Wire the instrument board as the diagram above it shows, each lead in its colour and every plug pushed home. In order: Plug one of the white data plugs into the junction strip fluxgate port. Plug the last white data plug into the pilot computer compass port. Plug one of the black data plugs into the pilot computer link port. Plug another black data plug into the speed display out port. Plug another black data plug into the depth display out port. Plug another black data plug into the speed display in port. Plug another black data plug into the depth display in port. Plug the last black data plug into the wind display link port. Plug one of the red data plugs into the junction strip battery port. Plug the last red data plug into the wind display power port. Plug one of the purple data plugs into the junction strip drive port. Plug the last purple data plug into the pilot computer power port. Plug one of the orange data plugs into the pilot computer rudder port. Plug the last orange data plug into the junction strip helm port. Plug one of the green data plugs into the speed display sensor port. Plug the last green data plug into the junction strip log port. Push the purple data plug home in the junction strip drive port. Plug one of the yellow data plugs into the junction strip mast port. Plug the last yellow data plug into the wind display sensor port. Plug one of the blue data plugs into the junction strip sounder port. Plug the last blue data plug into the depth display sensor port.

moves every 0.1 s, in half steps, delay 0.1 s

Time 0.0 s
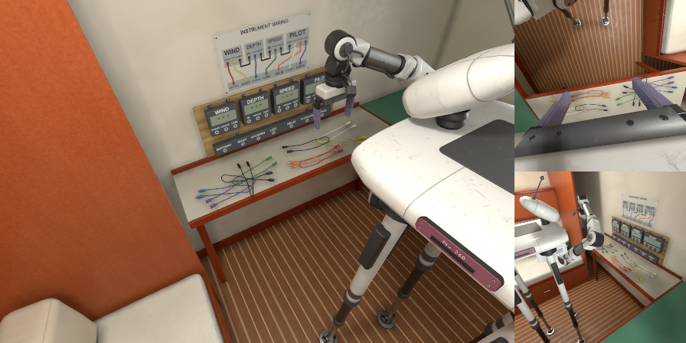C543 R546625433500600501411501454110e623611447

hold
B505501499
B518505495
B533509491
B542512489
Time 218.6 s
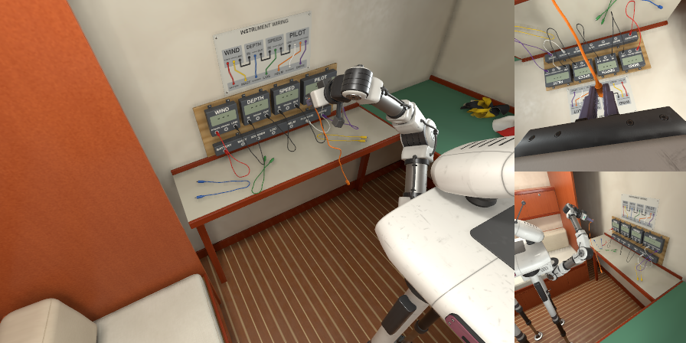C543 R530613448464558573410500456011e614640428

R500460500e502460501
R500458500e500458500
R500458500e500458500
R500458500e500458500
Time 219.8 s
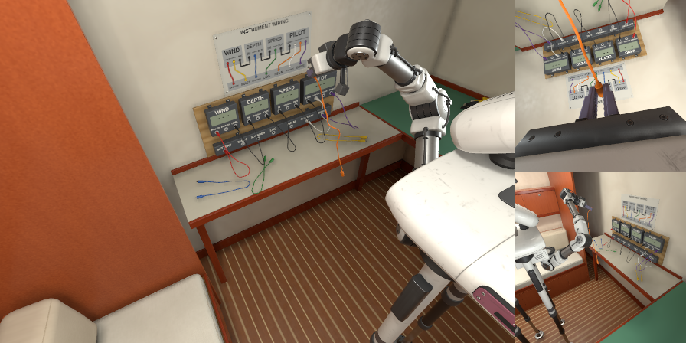C543 R530589448464558574410500456011e615615428

hold
hold
hold
B501500500
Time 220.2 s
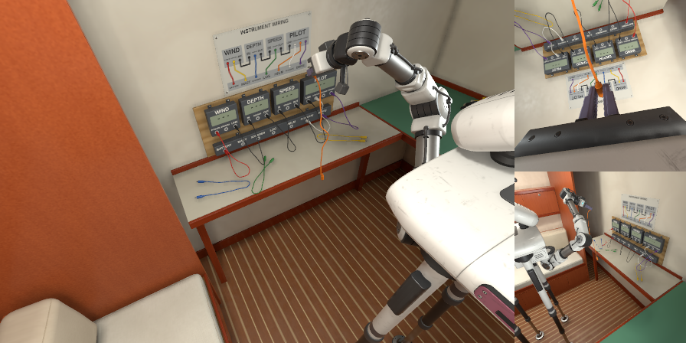C543 R530589448464558573410500456011e615615428

B506500500
R500500500 B518500500
B532500500
B546500500
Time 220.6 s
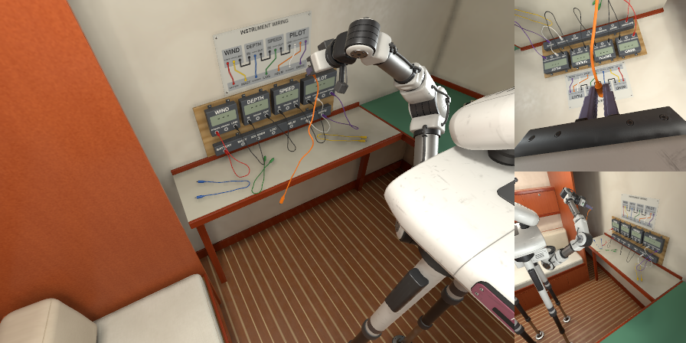C543 R529588450464557574410500456011e614615431

B555500500
B560500500
B561500500
B558500501
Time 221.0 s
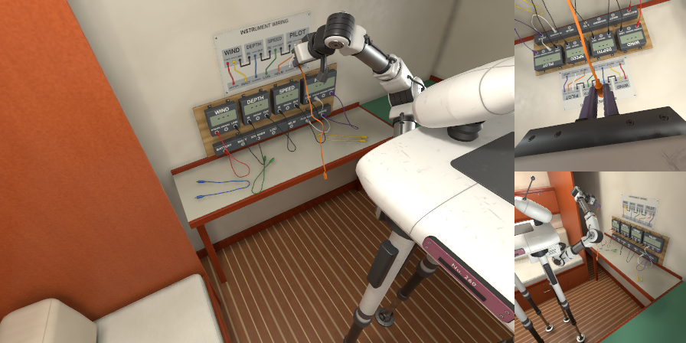C543 R521588467464558573410500456011e605615451

B550500501
B539500500
B526500500
B511500500
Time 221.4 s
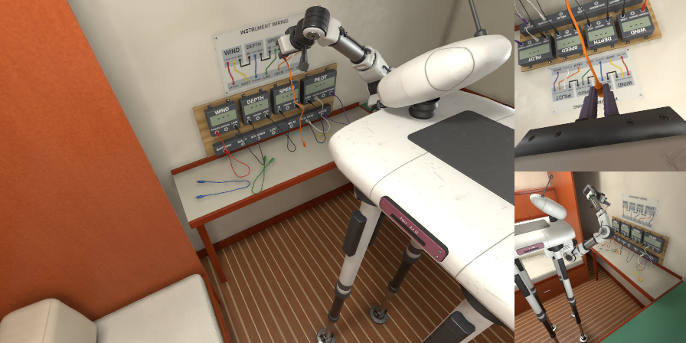C543 R510589490464558573410500456011e595615471

hold
hold
hold
hold
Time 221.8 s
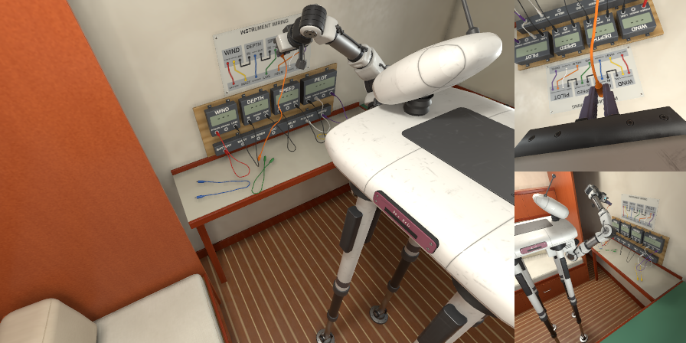C543 R509588492464557574410500456011e594615473

hold
hold
hold
hold
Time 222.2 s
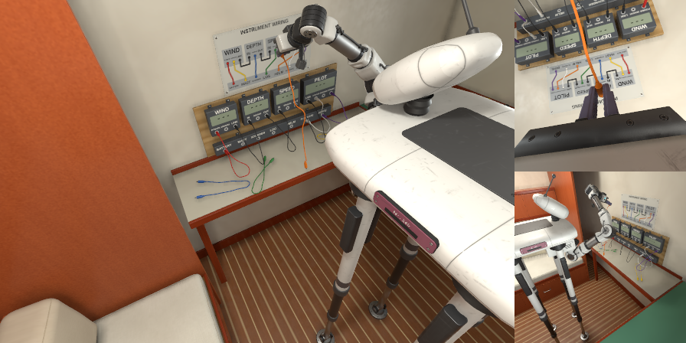C543 R509588492464558573410500456011e594615473

hold
hold
hold
hold
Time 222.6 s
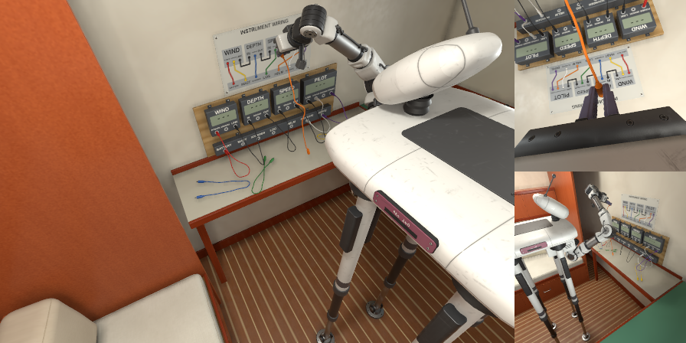C543 R509588492464558573410500456011e594615473

hold
hold
hold
hold
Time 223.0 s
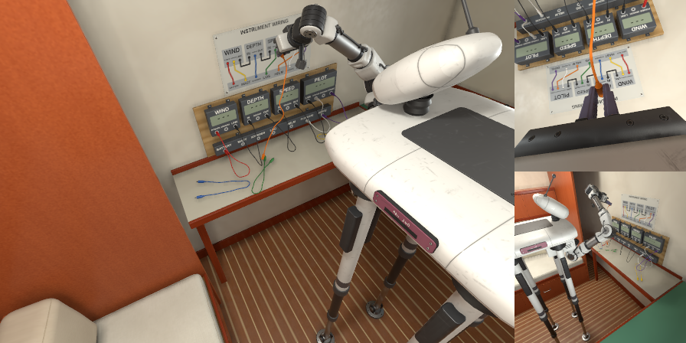C543 R509588492464558573410500456011e594615473

hold
hold
hold
hold
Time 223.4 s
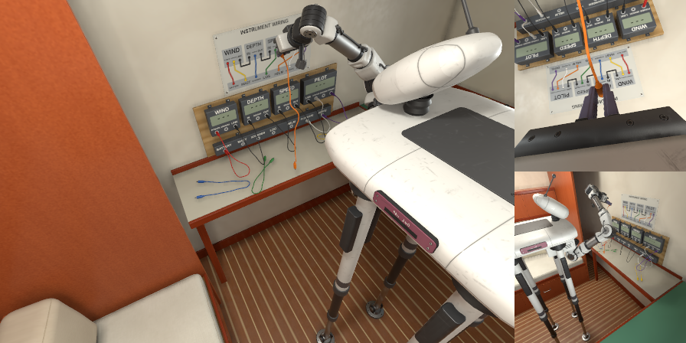C543 R509588492464558573410500456011e594615473

hold
hold
hold
hold
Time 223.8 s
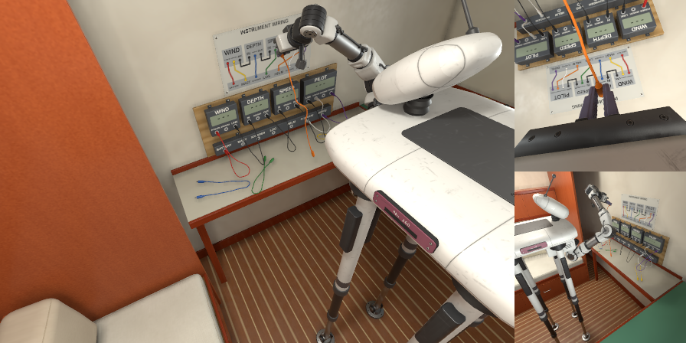C543 R509588492464558573410500456011e594615473

hold
hold
hold
hold
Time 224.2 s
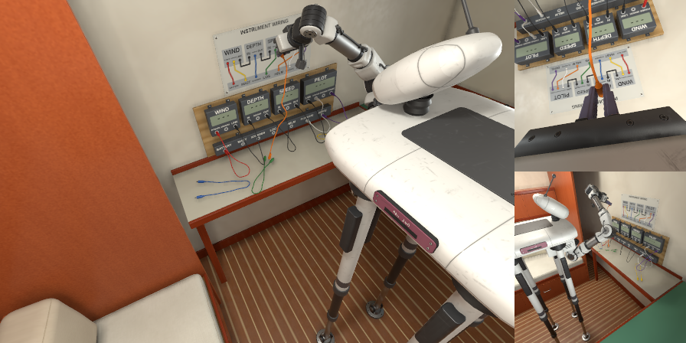C543 R509588492464558573410500456011e594615473

hold
hold
hold
hold
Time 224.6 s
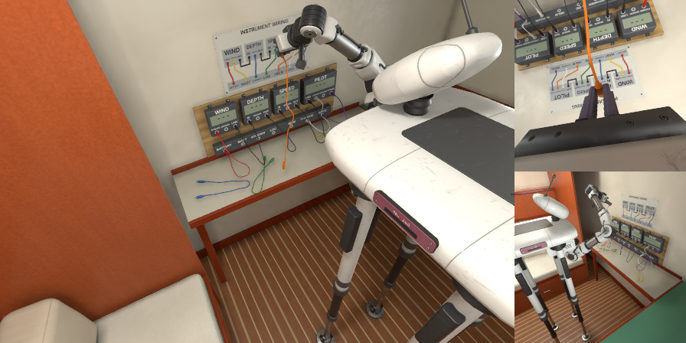C543 R509588492464558573410500456011e594615473

hold
hold
hold
hold
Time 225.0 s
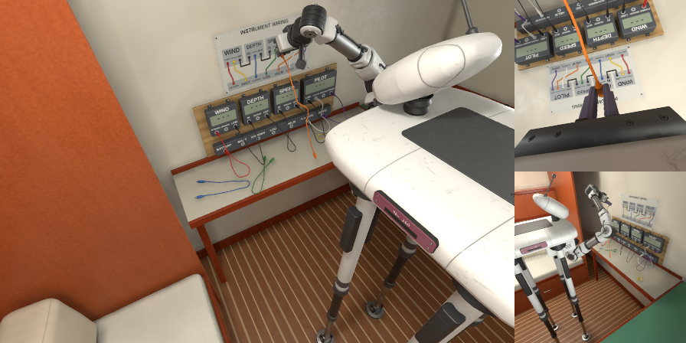C543 R509588492464558573410500456011e594615473

hold
hold
hold
hold
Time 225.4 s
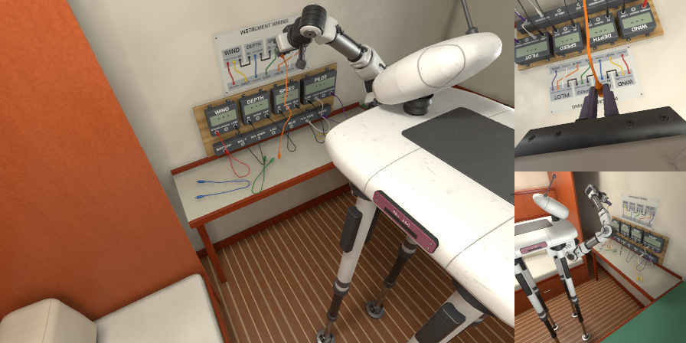C543 R509588492464558573410500456011e594615473

hold
hold
hold
hold
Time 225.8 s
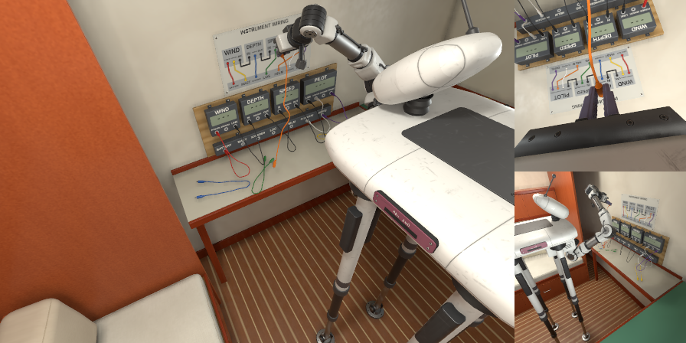C543 R509588492464558573410500456011e594615473

hold
hold
hold
hold
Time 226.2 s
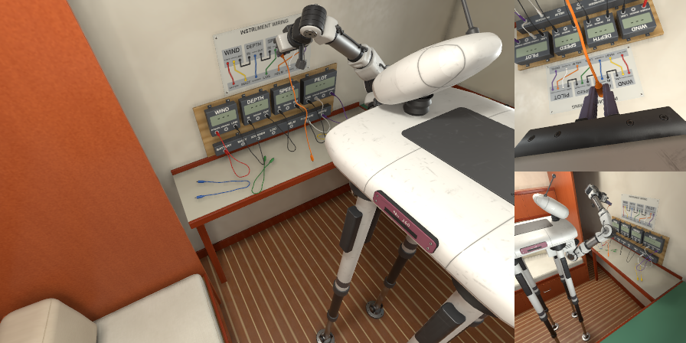C543 R509588492464558573410500456011e594615473

hold
hold
hold
hold
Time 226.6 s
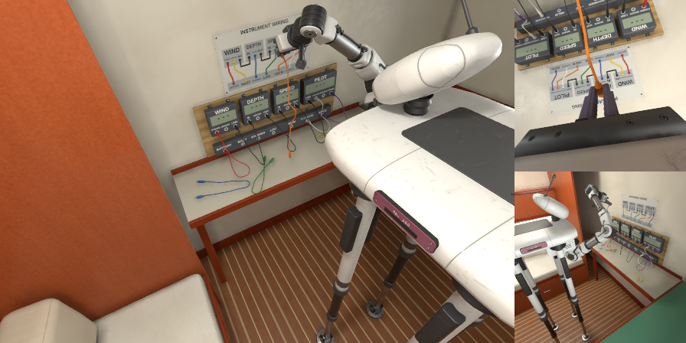C543 R509588492464558573410500456011e594615473

hold
hold
hold
hold
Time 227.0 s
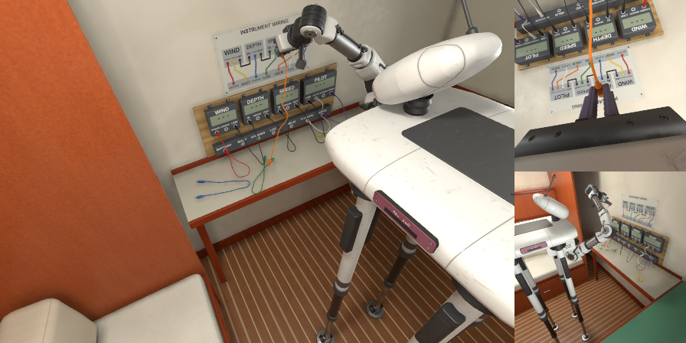C543 R509588492464558573410500456011e594615473

hold
hold
hold
hold
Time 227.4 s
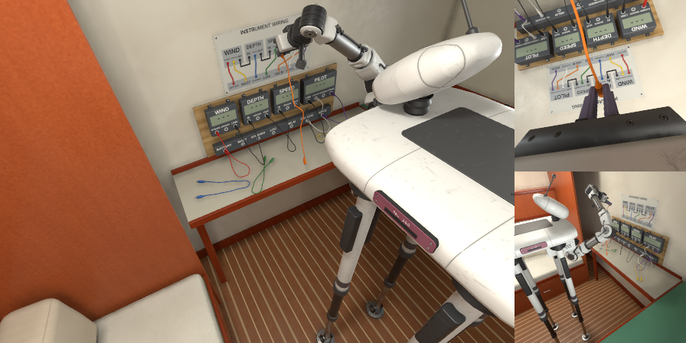C543 R509588492464558573410500456011e594615473

hold
hold
hold
hold
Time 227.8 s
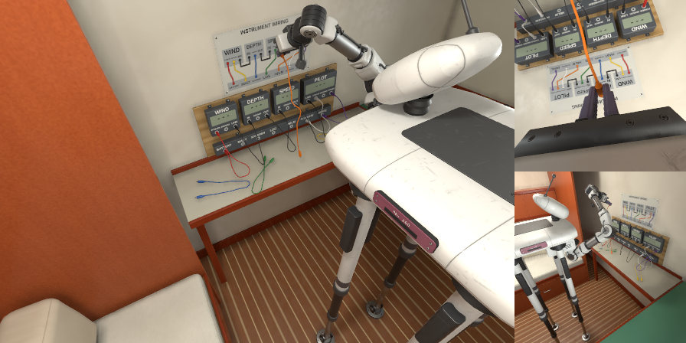C543 R509588492464558573410500456011e594615473

hold
hold
hold
hold
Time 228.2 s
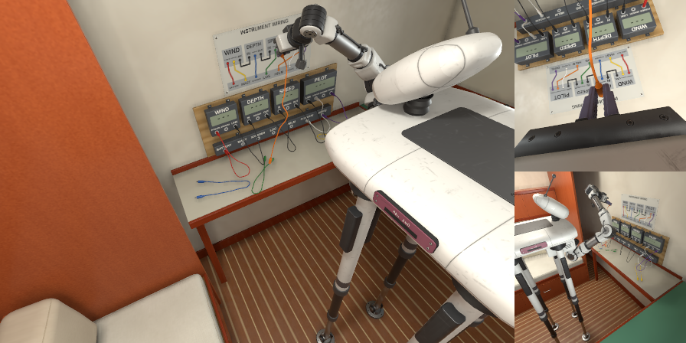C543 R509588492464558573410500456011e594615473

hold
hold
hold
hold
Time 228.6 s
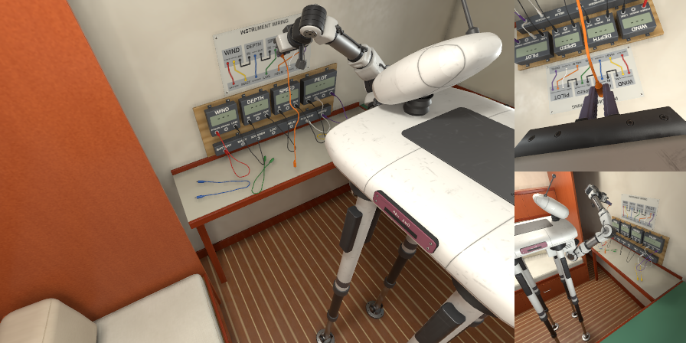C543 R509588492464558573410500456011e594615473

hold
hold
hold
hold
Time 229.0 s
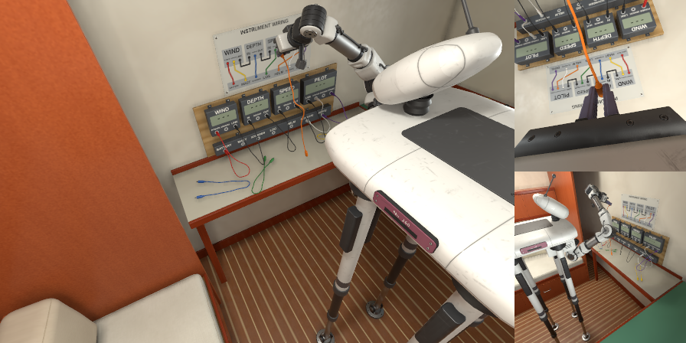C543 R509588492464558573410500456011e594615473

hold
hold
hold
hold
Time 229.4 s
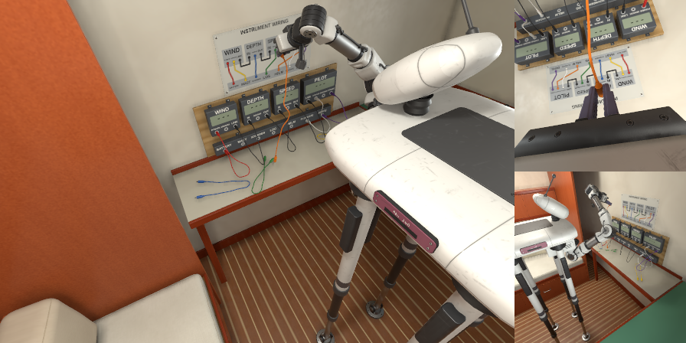C543 R509588492464558573410500456011e594615473

hold
hold
hold
hold
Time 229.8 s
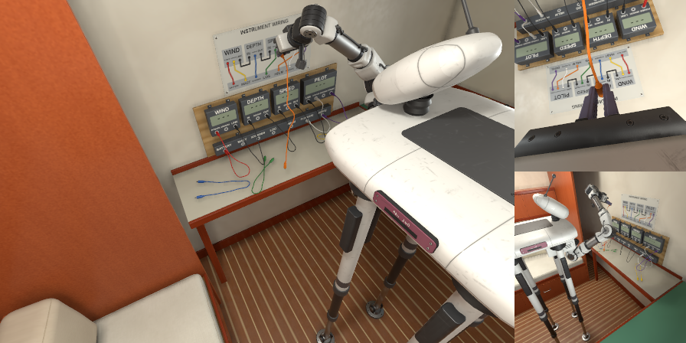C543 R509588492464558573410500456011e594615473

hold
hold
hold
hold
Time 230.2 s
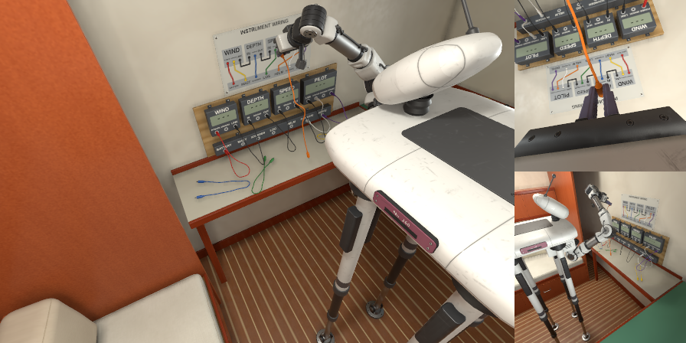C543 R509588492464558573410500456011e594615473

hold
hold
hold
hold
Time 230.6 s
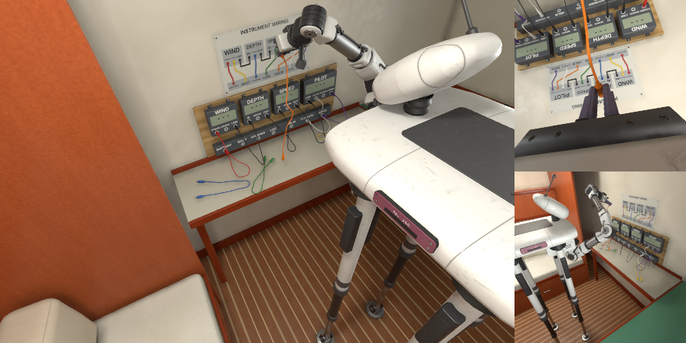C543 R509588492464558573410500456011e594615473

R499500502
R497500516505500503500
R494502532511500505500
R488516541
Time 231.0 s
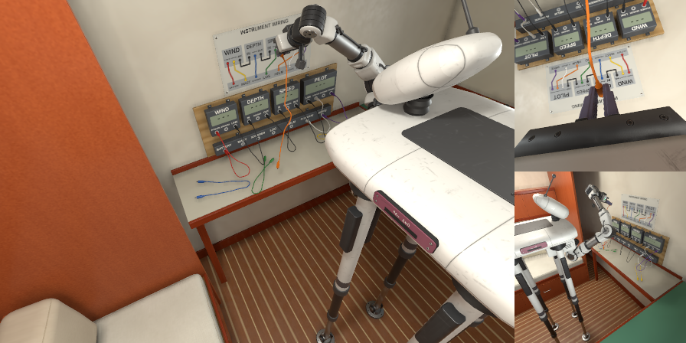C543 R509588494464556574410500456011e594615473

R484532539
R487542523
R497546507
R500548500e518524509
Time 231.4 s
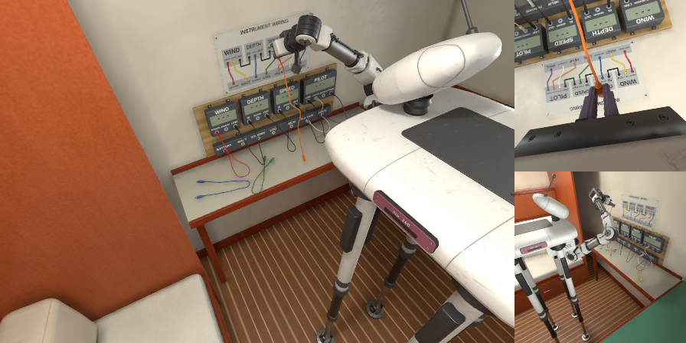C543 R506594501463553576410500456011e595620476

R500550500
R500548500
R500540500
R501524498
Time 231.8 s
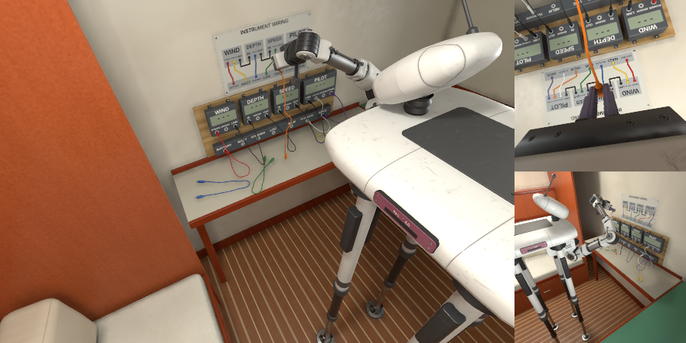C543 R506604501463553576410500456011e598626478

R501508498
hold
hold
hold
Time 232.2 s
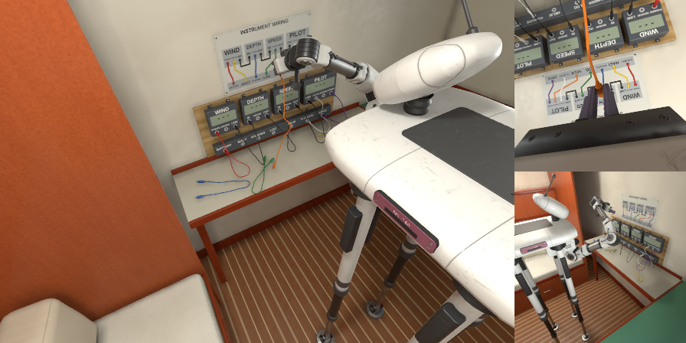C543 R506607501463553576410500456011e599628479

hold
hold
hold
hold
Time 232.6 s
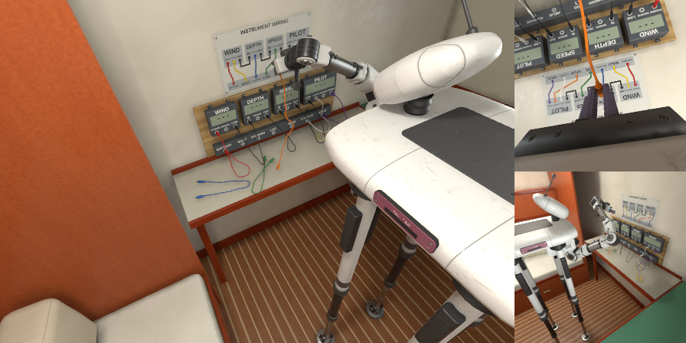C543 R506607501463553576410500456011e599628479

R501500498
hold
hold
hold
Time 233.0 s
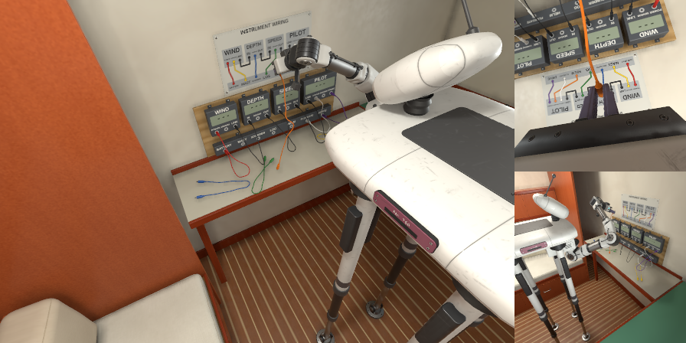C543 R506607501463553576410500456011e599628479

hold
hold
R512500499
R524500500
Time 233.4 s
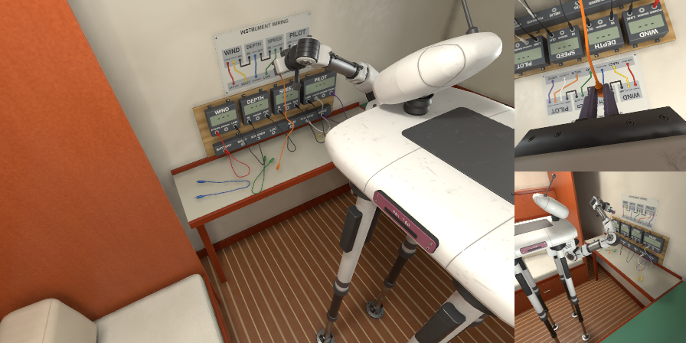C543 R506607501463553576410500456011e599628479

R542498509
R557498520e558510481
R576500531e582512468
R592498534e583526468
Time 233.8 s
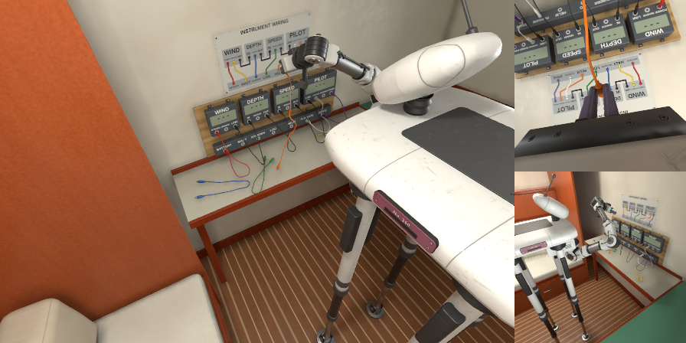C543 R513607502463553576410500456011e606630477

R601502539e573546477
R604506542496502498500e578540466
R606516543491502496500e577528454
R605526540486502493500e565530460
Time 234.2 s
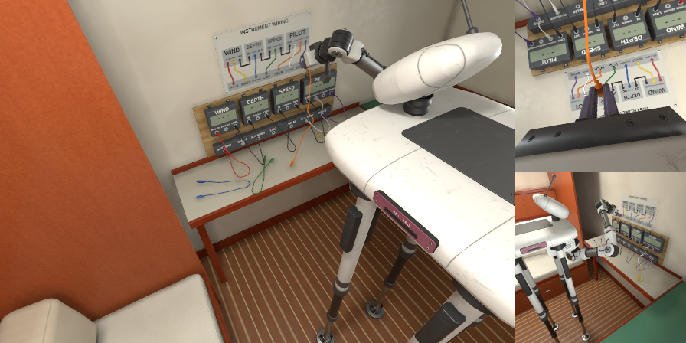C543 R535608511463554576410500456011e623638471

R598542540484500492500e549540472
R593556537483500490500
R586570534486500491500
R579578530489502495500
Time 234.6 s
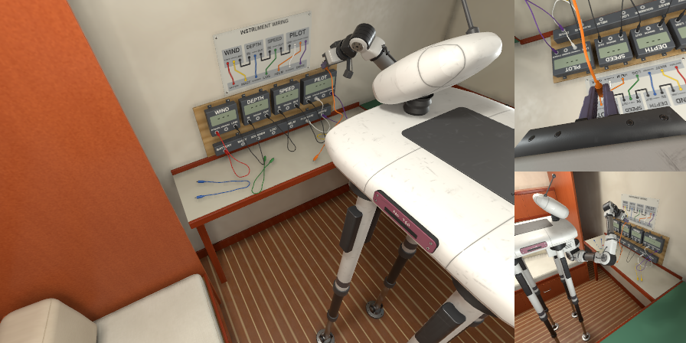C543 R554614518466563570410500457011e635646464

R574584530491502496500
R572584530491500496500e535568468
R571586527489500495500
R568590525486500493500
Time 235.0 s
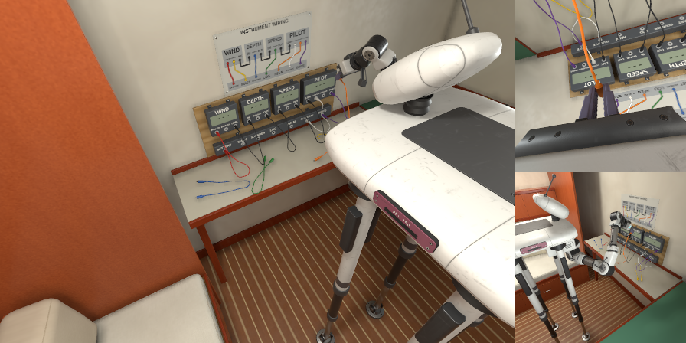C543 R572633526469570565410500457011e642661458

R556598522479500488500e523530469
R543604522474500485500e519504474
R527604528469500486500e505496494
R510602540469500486500
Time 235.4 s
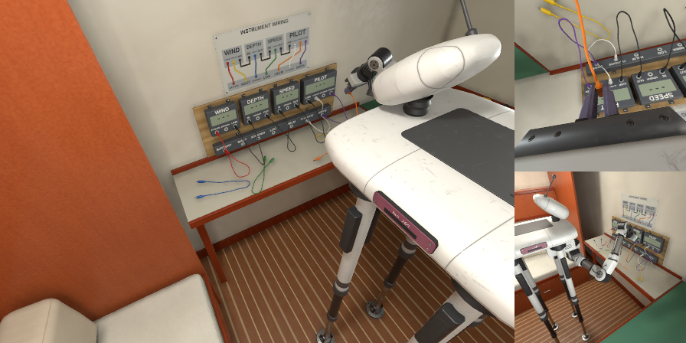C543 R584651530474579556410501457011e647668452

R488584563476500489500
R471562581488500492500
R462548590494500495500e449490556
R458540593
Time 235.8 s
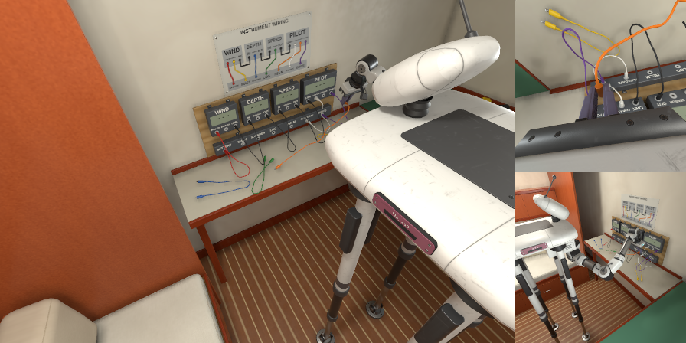C543 R584672543481590539410500457011e640669460

R459530591
R460524585501502498500
R466510572
R472502555
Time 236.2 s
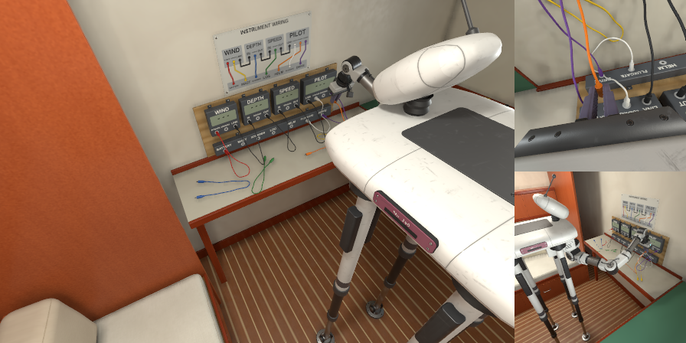C543 R575679562483591537410500457011e628667472

R485498533502500501500
hold
R499498502
hold
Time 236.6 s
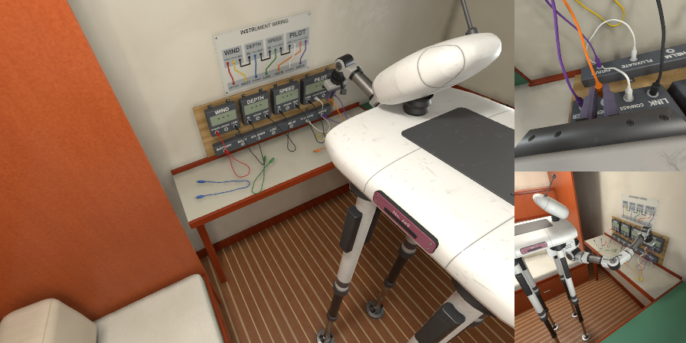C543 R572680570483591537410500457011e621665477

R497500501e503494499
R493498510
R490494522
R487498523
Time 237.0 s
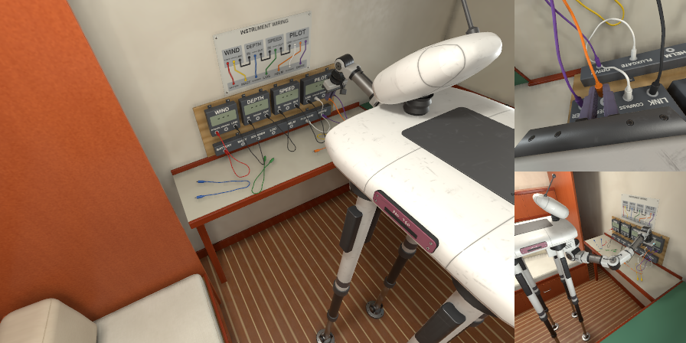C543 R571680570483591537410500457011e621664477

R488500521
R491502518
R491502518
R490502522
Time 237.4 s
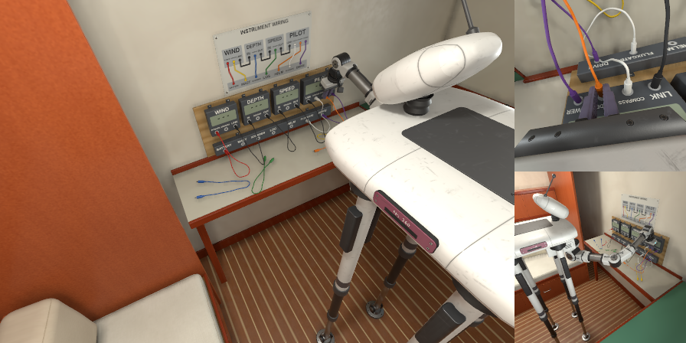C543 R569680575483592536410500457011e616663480

R490504526
R492504523
hold
hold
